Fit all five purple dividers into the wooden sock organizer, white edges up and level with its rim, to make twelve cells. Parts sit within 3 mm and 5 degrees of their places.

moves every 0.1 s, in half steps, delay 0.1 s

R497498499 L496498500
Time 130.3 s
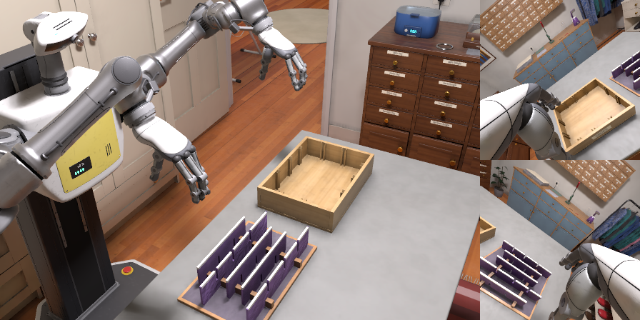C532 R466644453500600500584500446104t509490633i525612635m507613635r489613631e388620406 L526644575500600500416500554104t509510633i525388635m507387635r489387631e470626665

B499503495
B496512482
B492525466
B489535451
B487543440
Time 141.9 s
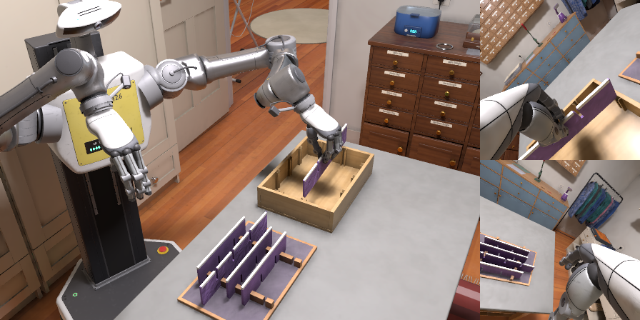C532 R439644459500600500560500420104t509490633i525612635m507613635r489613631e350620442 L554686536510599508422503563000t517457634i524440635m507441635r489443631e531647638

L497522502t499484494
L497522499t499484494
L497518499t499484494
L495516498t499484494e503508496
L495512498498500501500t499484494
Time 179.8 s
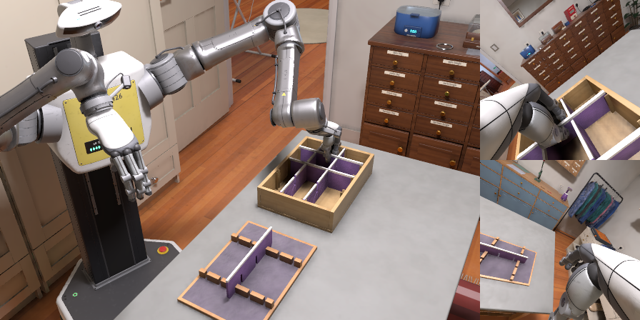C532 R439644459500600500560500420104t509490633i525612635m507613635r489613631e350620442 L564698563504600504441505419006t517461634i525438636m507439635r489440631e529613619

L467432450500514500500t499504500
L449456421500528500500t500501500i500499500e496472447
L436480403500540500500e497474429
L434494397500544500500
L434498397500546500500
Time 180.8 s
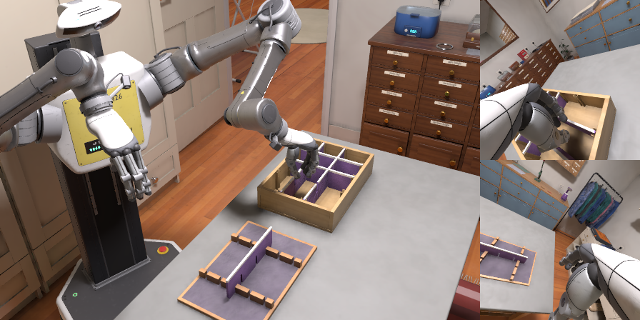C532 R439644459500600500560500420104t509490633i525612635m507613635r489613631e350620442 L535688516505600502404506474013t516464634i525435635m507435635r489434632e525604587

L434498399498548501500e485502433
L436498398498548501500e484504434
L436498398498548501500e482508435
L436498398497548502500e481512437
L434498399497548502500e479512438
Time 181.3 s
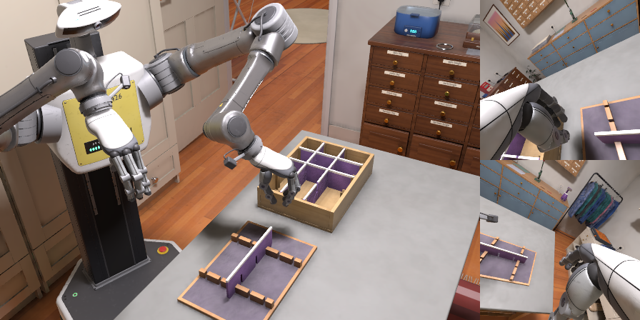C532 R439644459500600500560500420104t509490633i525612635m507613635r489613631e350620442 L517689488505600500402505519013t516464634i525435635m507435635r489434632e519605568

L434500399498548501500e478516437
L438504402498540501500e476524433
L445512409498528501500e470526430
L457520430498516501500e473526439
L476528461e486528458
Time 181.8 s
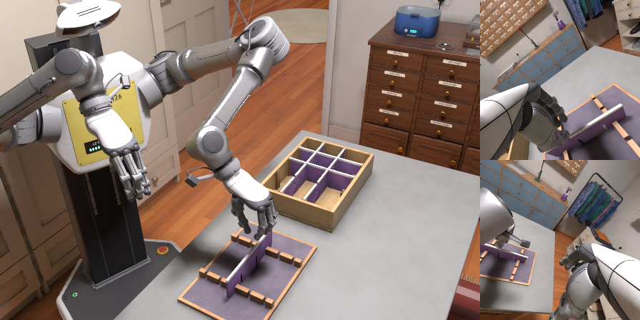C532 R439644459500600500560500420104t509490633i525612635m507613635r489613631e350620442 L499691460504600500415503552013t516464634i525435635m507435635r489434632e511609551

L491526484e496524477
L499512498496500500500
hold
hold
hold
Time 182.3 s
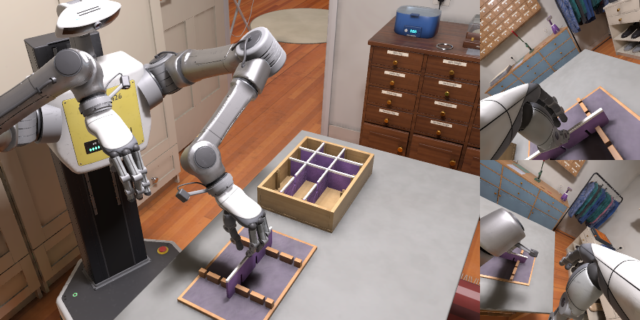C532 R439644459500600500560500420104t509490633i525612635m507613635r489613631e350620442 L498695458504600498415504553013t516464634i525435635m507435635r489434632e511612548

hold
L500518500
L502538499
L503544501
L501538502
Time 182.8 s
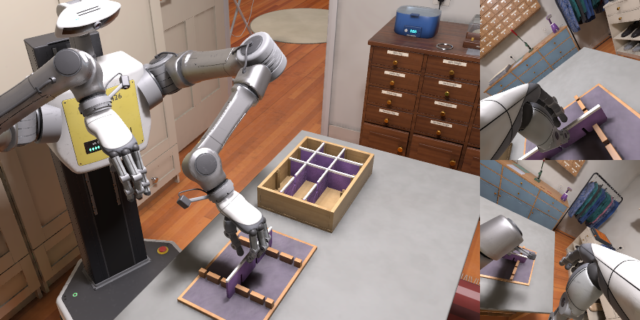C532 R439644459500600500560500420104t509490633i525612635m507613635r489613631e350620442 L498701457504600498415504553013t516464634i525435635m507435635r489434632e512616547

L499522503
hold
hold
L499498503
L499500503t500499500i500501500m500502500r500502500
Lt501496500i500504500m500505500r500506500
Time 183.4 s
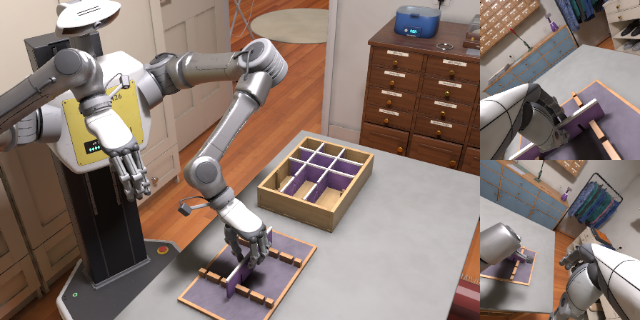C532 R439644459500600500560500420104t509490633i525612635m507613635r489613631e350620442 L498705457504600498415504553013t516464634i525435635m507435635r489435632e512618546

L499500503
L499500503t501496500i500505500m500505500r500506500
Lt501497500i500505500m500505500r500506500
Lt501497500i500505500m500505500
L501494502t500501500i500505500m499500500r500500499
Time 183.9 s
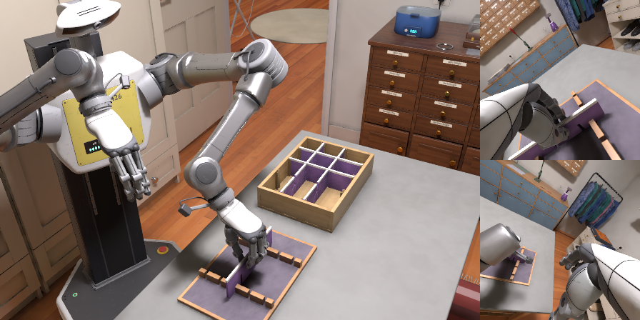C532 R439644459500600500560500420104t509490633i525612635m507613635r489613631e350620442 L498705457504600498415504553003t517461635i525442636m507442636r489443632e512619546

L501478502t501493498i499502499m499501499r500503499e493486499
L499456503t502485495i498505497m499503498e491472505
L497432504t502479492i498507496m500505497r500503499e491460512
L500414509t502482493r500504498
L513410532500502500500t502482493i498509496m500506497
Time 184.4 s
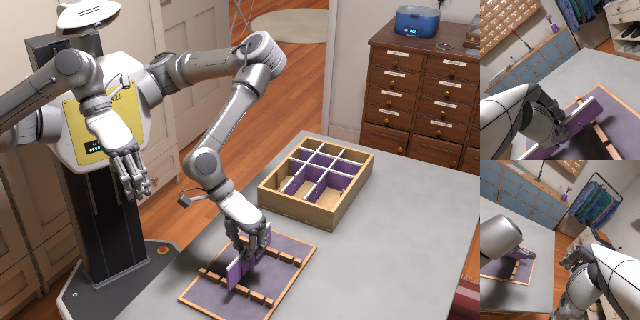C532 R439644459500600500560500420104t509490633i525612635m507613635r489613631e350620442 L498694457504600497415505553000t517458634i525442635m506443635r489444632e511610550

L529418557502508499500t501483494i498511496
L541446578502530499500t501483494r500502499
L548476590504550500500t501483494e558494628
L550492594503560498500t501483494i498510496e555508636
L546496591503564498500t501483494m500505498e545516638
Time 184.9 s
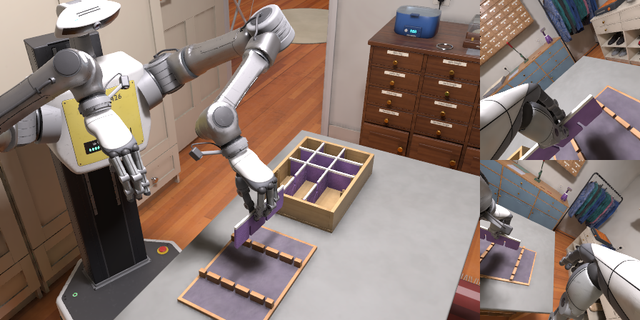C532 R439644459500600500560500420104t509490633i525612635m507613635r489613631e350620442 L508679475504600498432504573000t517459634i525442635m506443635r489444631e523604580

L544500590503566496500t501483494e532520636
L544502590503566496500t501483494
L546500591503564496500t501483494
L545500589503564496500t501483494
L543500586503562496500t501483494
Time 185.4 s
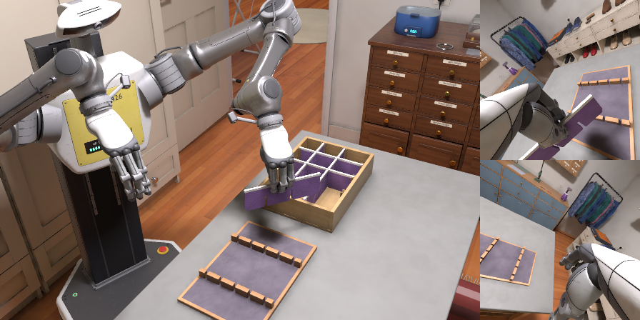C532 R439644459500600500560500420104t509490633i525612635m507613635r489613631e350620442 L521679500507600497487504599000t517459634i525442635m507443635r489444631e527608615

L543498581501560497500t501483494
L544500583501560497500t501483494
L543500586501560497500t501483494
L542500587501556497500t501483494
L540504583501546497500t501483493
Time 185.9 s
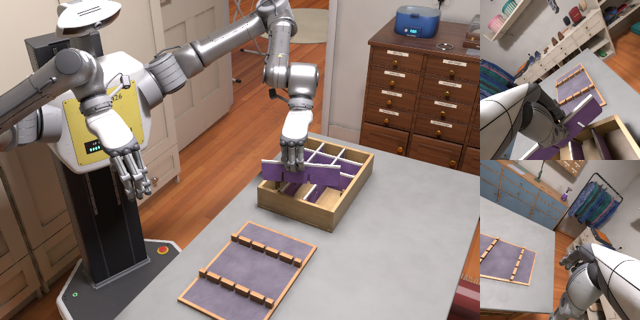C532 R439644459500600500560500420104t509490633i525612635m507613635r489613631e350620442 L533680522508599492542504591000t517459634i525442635m507443635r489444631e525614634

L530512566502528499500t501483493
L519516542t501483493
L508512518t501483494
L500504504t501483494
Lt501483494
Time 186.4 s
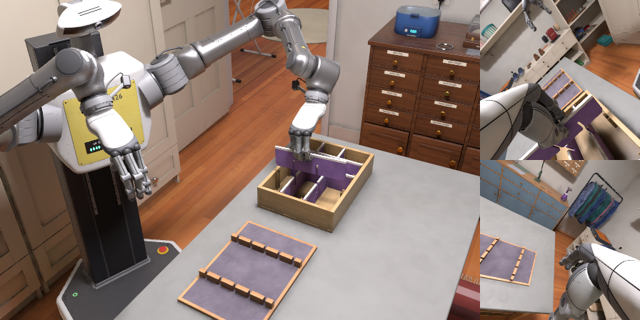C532 R439644459500600500560500420104t509490633i525612635m507613635r489613631e350620442 L540683534507599491557504582000t517459634i525442635m507443635r489444631e524617639

Lt501483494
Lt501483494
Lt501483493
Lt501483493
L495496498t500483493
Lt500483494
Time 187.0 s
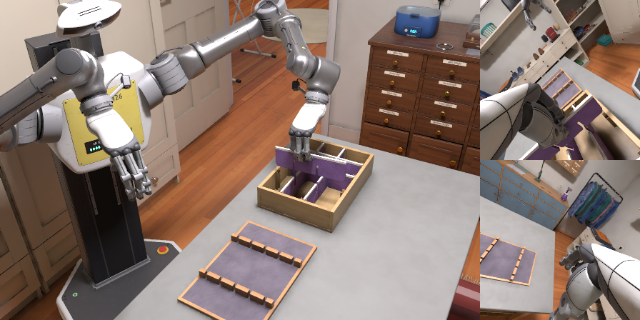C532 R439644459500600500560500420104t509490633i525612635m507613635r489613631e350620442 L539683534507599491557503582000t517458634i525442635m507443635r489444631e524617638

Lt500483494
Lt500483494
Lt500483493
L498498501499502498500t500483493i498509496
L498500501495504496500t500483493
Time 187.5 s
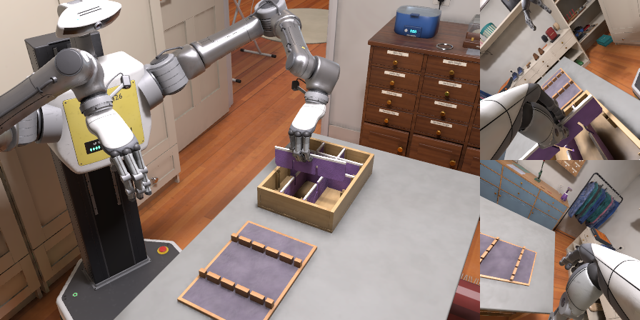C532 R439644459500600500560500420104t509490633i525612635m507613635r489613631e350620442 L539683534507599491557503582000t517459634i525442635m507443635r489444631e524617638

L496502500493506492500t500483494
L496508500494508490500t500483494
L497512499495506491500t500483494i499510496
L497514499t500483494
L498516501t500483494
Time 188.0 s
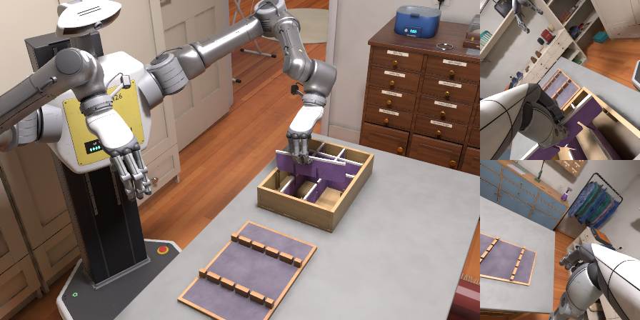C532 R439644459500600500560500420104t509490633i525612635m507613635r489613631e350620442 L539686534513598486561503579000t517459634i525442635m507443635r489444631e524617640

L498518501t500483494i498509497
L497518502t500483494
L496518500t500483494
L496516500t500483494m499506497
L495514503t500483494i498510496
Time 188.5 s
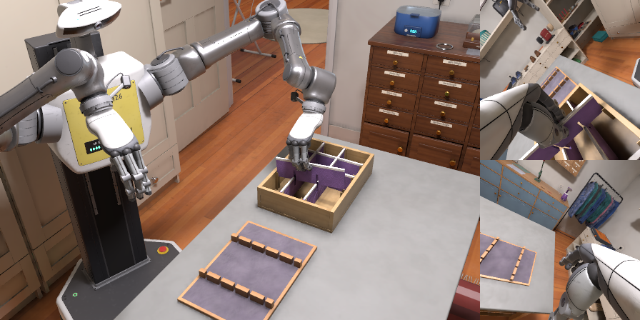C532 R439644459500600500560500420104t509490633i525612635m507613635r489613631e350620442 L539691534513598486561503579000t517458634i525442636m507443635r489444631e525619639

L495510503501500502500t500483494
L498510501504500507500t500483494
L501512497506500510500t500483494m500505498
L501514497506500510500t500483494
L501516497504500507500t500483493
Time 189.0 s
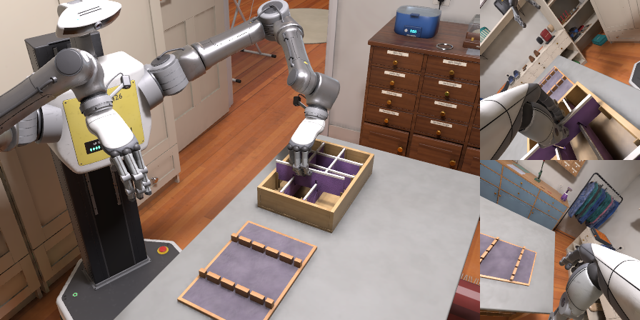C532 R439644459500600500560500420104t509490633i525612635m507613635r489613631e350620442 L540696534506599489561505579000t517459634i525442635m506443635r489444631e527619635

L500522500503500505500t500483493
L500524500t500483493
L499526498t499483494
L498522501t499483494
L498516501t499483494
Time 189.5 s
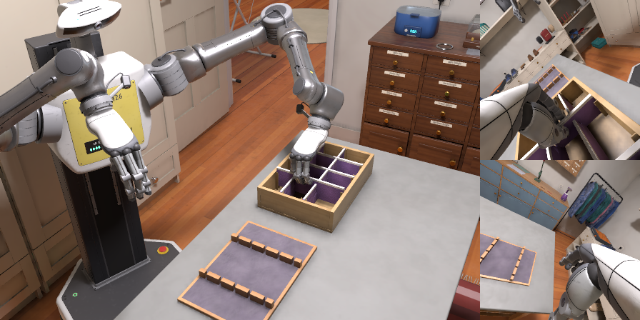C532 R439644459500600500560500420104t509490633i525612635m507613635r489613631e350620442 L540703534504600491561505579000t517459634i525442635m506443635r489444631e528621632

L497510502t499483494i498509496
L496506500t499483494
L497502499t499483493e504496486
Lt499483493
Lt499483494
